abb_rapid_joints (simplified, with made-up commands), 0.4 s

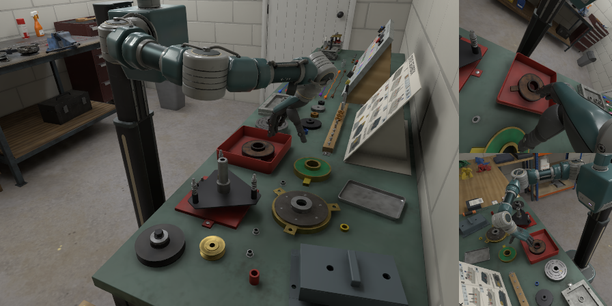R joints 86 21 -94 75 113 -92 -107, 514 -19 98, 15 -7 -99, -93 32 -17, 96, tips 15 -13 123, 22 106 124, 4 106 125, -13 107 122, -27 101 104. Torso joints 732. Base. Camera 713 -848 534, -37 78 -51, 91 42 -2
MoveAbsJ [85.5,21.2,-94.0,75.5,113.1,-92.4,-106.8], v10, fine, tool0;
g_MoveTo 96.0;
Set_thumb [15.3,-12.6,122.8];
Set_index [21.6,106.2,124.0];
Set_middle [3.5,105.7,125.3];
Set_ring [-12.8,107.1,121.6];
Set_little [-27.1,101.2,103.9];
Set_torso [732.5];
Set_base [0.0,0.0,0.0];

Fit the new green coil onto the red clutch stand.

MoveAbsJ [83.7,13.2,-94.3,48.6,114.2,-93.8,-113.6], v300, fine, tool0;
Set_thumb [15.4,-13.5,122.7];
Set_index [21.5,106.5,123.9];
Set_middle [3.6,105.5,125.3];
Set_ring [-12.7,106.6,121.6];
Set_little [-28.6,104.8,102.5];
Set_torso [731.0];
